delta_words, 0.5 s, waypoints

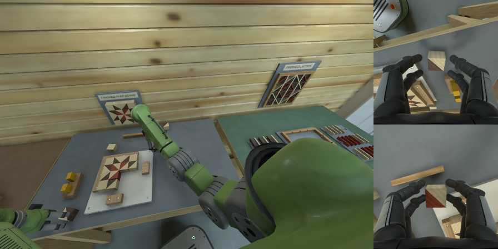R -163 620 448, 21 98 -3, -16 1 -99, 39, tips 18 -27 147, 18 27 146, -18 29 147, -18 -28 147. L -547 654 99, 2 98 21, -100 0 9, 54, tips 18 35 147, 18 -35 147, -18 -35 146, -18 35 147. Base. Camera 724, 0 70 72, 100 0 0

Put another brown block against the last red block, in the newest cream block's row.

R left 47 near 50 cw 21 open 1t500500500i500500500m500491498r500508498 L right 0 open 1t500500500i500500500m500500500r500500500 B500500500
